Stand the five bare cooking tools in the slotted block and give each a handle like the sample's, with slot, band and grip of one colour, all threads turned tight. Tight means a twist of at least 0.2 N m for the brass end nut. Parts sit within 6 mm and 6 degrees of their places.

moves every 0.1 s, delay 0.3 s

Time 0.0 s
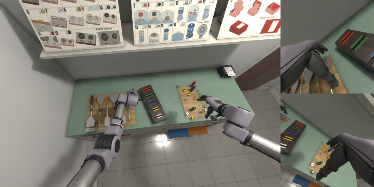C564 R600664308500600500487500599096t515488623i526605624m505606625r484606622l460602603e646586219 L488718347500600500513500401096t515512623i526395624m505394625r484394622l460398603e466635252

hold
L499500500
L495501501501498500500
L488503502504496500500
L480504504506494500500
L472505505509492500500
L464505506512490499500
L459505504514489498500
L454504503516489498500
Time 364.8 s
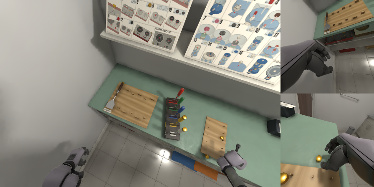C564 R670732234522594527578500437039t515519624i523574625m505574625r489540566l473538559e605632188 L411694236503598479506479402026t515474624i522432626m505432626r489460566l473462559e409621143

R507516507t500505500i500496500m500496500
R504514504t500505500
R502510502t500505500m500496500
R500506502t500504500i500496500m500496500
Rt500504500m500496500
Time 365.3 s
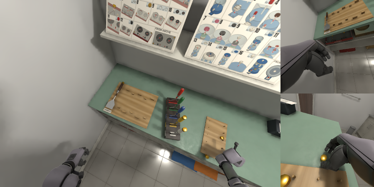C564 R673739238521594527578500437037t515521624i523573625m505573625r489540566l473538559e601638199 L411694236503598479506479402026t515474624i522432626m505432626r489460566l473462559e409621143

R500501500t500504500i500496500m500496500
Rt500504500i500496500m500496500
Rt500504500m500496500
Rt500499500i500496500m500496500
Rt500503499i500499500m500499500
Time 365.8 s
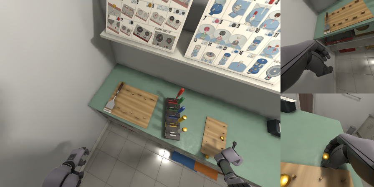C564 R673742238522594526578500437024t515528624i522567625m505566625r489540566l473538559e599640205 L411694236503598479506479402026t515474624i522432626m505432626r489460566l473462559e409621143

Rt500508498i500498500m500498499r500500499l500500499
Rt501514496i500497499m500497498r500500497l500500497
Rt501514496i500496498m500495497
Ri499493498m500493498r500500497
Rt501511497m500493498r500500497l500500498
Rl500500498
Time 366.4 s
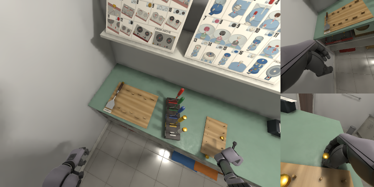C564 R674742238522594526578500437019t515530624i522565625m505564625r489540565l473538558e599640205 L411694236503598479506479402026t515474624i522432626m505432626r489460566l473462559e409621143

Rr500500497l500500498
Rr500501497l500501498
hold
Rr500501497l500501498
hold
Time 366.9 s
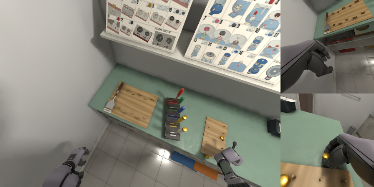C564 R674742238522594526578500437017t515532624i522565625m505563625r489540560l473538555e599640205 L411694236503598479506479402026t515474624i522432626m505432626r489460566l473462559e409621143

R500499500
R500495500r500501499l500501499
R500490500
R500481501
R496473505500498500500
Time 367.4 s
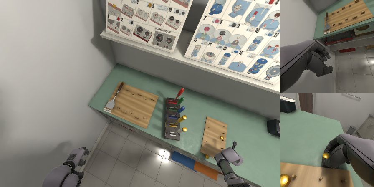C564 R673742238522594526578500437017t515532624i522565625m505563625r488542556l473539552e599640205 L411694236503598479506479402026t515474624i522432626m505432626r489460566l473462559e409621143

R488469514500493501500
R477470524500487501500
R469471534500482500500
R464471539500480500500
R463473540500479500500
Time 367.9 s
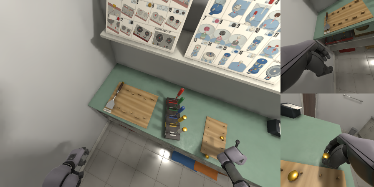C564 R670730242520594528581500442017t515532624i522565625m505563625r488542556l472540551e605633192 L411694236503598479506479402026t515474624i522432626m505432626r489460566l473462559e409621143

R463473540500479500500
R463472541501479501500
R463472541501479501500
R463472542500478500500
R463472541500479500500
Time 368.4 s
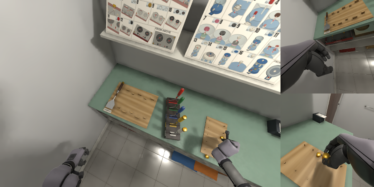C564 R651715263509594532597499475017t515532624i522565625m505563625r488542556l472540551e609628185 L411694236503598479506479402026t515474624i522432626m505432626r489460566l473462559e409621143

R464472541501479500500
R463471542501479501500
R463472541500479501500
R462472542500479500500t502511497l500501499
R462472542500479500500
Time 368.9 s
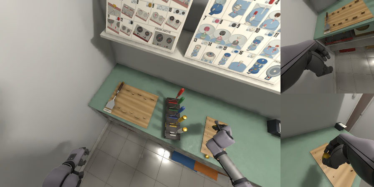C564 R631700285496594534599500513017t515532624i522565625m505563625r488542556l472540551e609628187 L411694236503598479506479402026t515474624i522432626m505432626r489460566l473462559e409621143

R463473540500479501500
R464471541501479500500
R464472541501479500500
R462471542500479500500
R463472541500480500500
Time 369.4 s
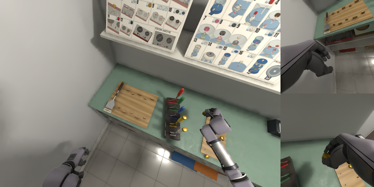C564 R610685306483594529587500549017t516531624i522565625m505563625r488542556l472541551e605635196 L411694236503598479506479402026t515474624i522432626m505432626r489460566l473462559e409621143

R463472542500479500500
R462472542500479500500
R465473539500480500500
R468475536500482501500
R476480528500486500500
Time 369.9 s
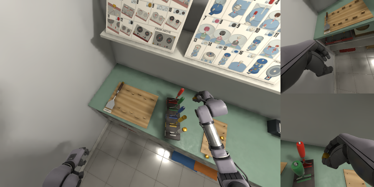C564 R590670328474594521562500578017t516531624i522565625m505563625r488542556l472541551e594644216 L411694236502598479507479402026t515474624i522432626m505432626r489460566l473462559e409621143

R485488517500491500500
R493495507
hold
hold
Rt500510498
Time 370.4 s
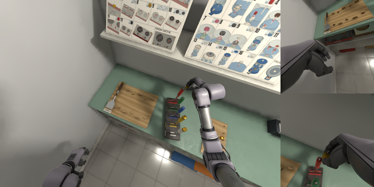C564 R577661342469594513540500592017t516531624i522565625m505563625r488542556l472541551e583645236 L411694236503598479507479402026t515474624i522432626m505432626r489460566l473462559e409621143

R500500500
hold
hold
hold
hold
R498500499502500499500
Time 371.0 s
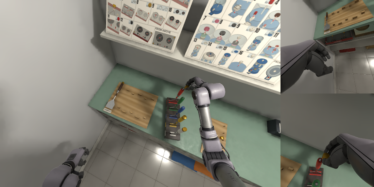C564 R577660343469594513540500591017t515531624i522564625m505563625r488542556l472541551e582645237 L411694236503598479506479402026t515474624i522432626m505432626r489460566l473462559e409621143

R495501499503500498500
R491502499505500497500t502511497
R490502500506500496500
R492503499505500497500
R495504499
R498504500501500499500
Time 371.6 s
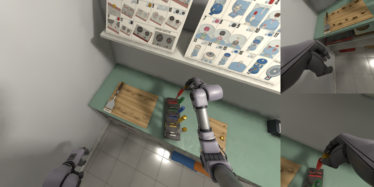C564 R575661343471594518540495591017t515531624i522564625m505563625r488542556l472541551e579646235 L411694236503598479506479402026t515474624i522432626m505432626r489460566l473462559e409621143

R500505500
R500505500
R500504500
R500502500
R500501500
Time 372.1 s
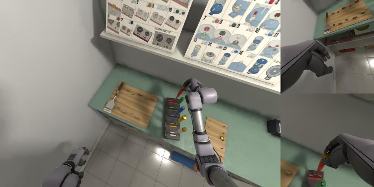C564 R573663343474594522540490591017t516531624i522564625m505563625r488542556l472541551e574648233 L411694236503598479506479402026t515474624i522432626m505432626r489460566l473462559e409621143

hold
hold
R500500500
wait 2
R500501500
R500502500499500501500
R500502500
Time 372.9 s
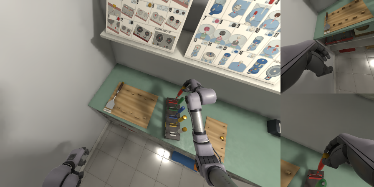C564 R573664343474594522540490591017t516531624i522564625m505563625r488542556l472541551e574648232 L411694236503598479506479402026t515474624i522432626m505432626r489460566l473462559e409621143

R500501501
hold
R500501500499500500500
hold
hold
R499501499500512500500t500512496i499492497m500494497
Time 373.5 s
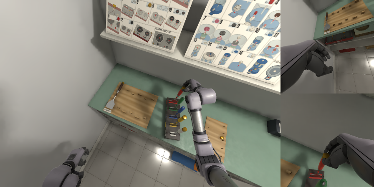C564 R573665343474594521540491591017t516531624i522564625m505563625r488542556l472541551e574648232 L411694236503598479506479402026t515474624i522432626m505432626r489460566l473462559e409621143

R499501499500526500500t500513496
R497501499500540500500t501514496
R497501499500551500500
R495501499500555500500
R495501500500555499500
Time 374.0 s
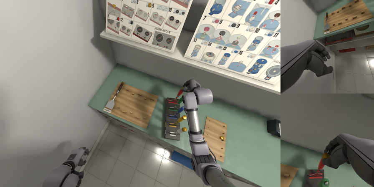C564 R573665343477594525555492583017t514531624i522564625m505562625r488542556l472541551e567649233 L411694236503598479507479402026t515474624i522432626m505432626r489460566l473462559e409621143

R496501501499556499500
R496501502499556499500
R497501502500545499500
R498500501500535499500
R499500500499519500500
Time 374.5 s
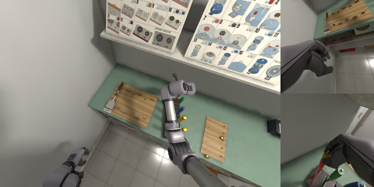C564 R572665343507594533600493502017t514531624i522564625m505562624r488542556l472541551e541644248 L411694236502598479507479402026t515474624i522432626m505432626r489460566l473462559e409621143

R499500501499507500500
R500500500
hold
R500501500500500501500t502510497i500494498m500495498
R501502500503499504500t501503499i500498499m500498499
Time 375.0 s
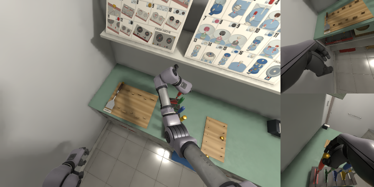C564 R572665343523594525587491452017t514531624i522564625m505563624r488542556l472541551e539634263 L411694236503598479506479402026t515474624i522432626m505432626r489460566l473462559e409621143

R502502499506499507500t500499500i500501500m500501500
R502502498504499505500
R501501500502497502500i500501500m500501500
R501500500500487500500t500499500i500501500m500502500
R502500499500475500500t500497500i500503500m500504500
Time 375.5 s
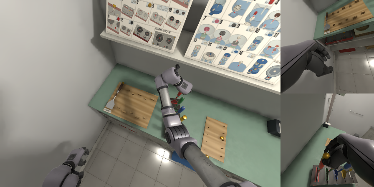C564 R572665343518594529588498453019t515530624i522565624m505563624r488542556l472541551e540636262 L411694236503598479506479402026t515474624i522432626m505432626r489460566l473462559e409621143

R503501499500461500500t500495500i500504500m500505500
R503501500500450500500t500497500i500503500m500503500
R503500500500444500500t500497500r500499504l500498503
R503499500501444500500m500501501r500498506l500499504
R503499501501443500500i500500501r500497507l500499504
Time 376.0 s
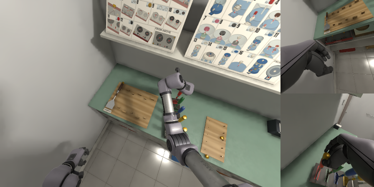C564 R572666343505594533599500485026t514527624i522568625m505567624r488542556l472541551e542642252 L411694236503598479506479402026t515474624i522432626m505432626r489460566l473462559e409621143

R502499502501444500500r500499506l500499505
R502499503501444501500r500500504
R502499503500446501500t501502500i500499500m500498500r500500503l500498504
R501498502500455501500t501505500i500495500m500495500
R501498502500466502500i499494500r500500501
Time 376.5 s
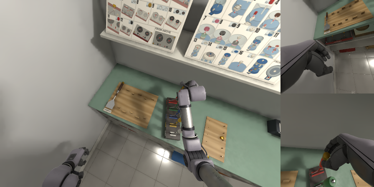C564 R573666343475594521564500576030t514524624i523570625m505569625r489540563l473539555e565649237 L411694236503598479506479402026t515474624i522432626m505432626r489460566l473462559e408621143

R500499501500481502500t500505500i499494500m500495500
R501499500500493501500t500504500i500495500m500495500
Rt499500500i500498500m500499500
R500500500500502500500t500506498i500497499m500498499r500500499
R500501500500513500500t501513496i500494498m500496498r500500497l500500498
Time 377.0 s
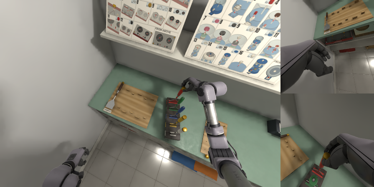C564 R573666343466594500499500600021t515528624i522564626m505565625r489540566l473537559e589641240 L411694236503598479506479402026t515474624i522432626m505432626r489460566l473462559e409621143

R500501499500527500500t502516495i499493497m500494497
R499501498500543500500m500493497r500500497l500500497
R498501497500554500500t502514496i499492498m500491497r500500497
R497501497500559500500l500500498
R497500498500560500500m500492497r500500497l500500498
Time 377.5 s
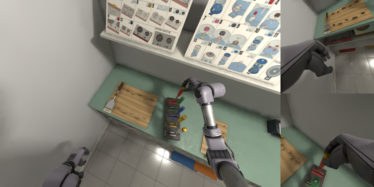C564 R573666343467594506517500599017t515531624i522562625m505563625r489540564l473537558e584644237 L411694236503598479506479402026t515474624i522432626m505432626r489460566l473462559e409621143

R496500499500562500500r500500497l500500498
R495501499499561499500
R495501500499561499500t503515496i500494498r500501497l500501498
R496500501500558499500
R497500501500551499500
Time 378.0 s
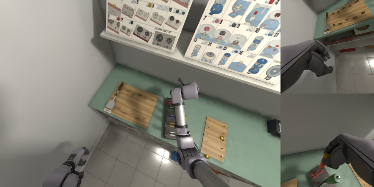C564 R573666343487594532593501536016t514531624i522561625m505563625r489540560l473537555e551648241 L411694236502598479507479402026t515474624i522432626m505432626r489460566l473462559e409621143

R498500501499538500500r500501499l500501499
R499500500499521500500
R500500500499508500500
Rt502512497i500494498m500494498r500501499l500501499
Rt502510497i500495498m500495498
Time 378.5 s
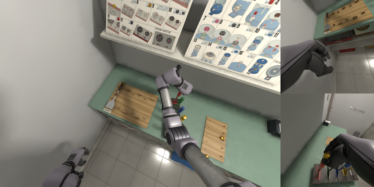C564 R572666343519594529584500446016t515531624i522561625m505563625r488541557l473538552e540635263 L411694236503598479507479402026t515474624i522432626m505432626r489460566l473462559e409621143

Rt501507498i500497499m500496499
R500500500500499500500t500503500i500499500m500499500
R500500501t499500500i500500501m500500499r500499501l500499501
Rt500499500i500501500m500501500
R499500501500497500500
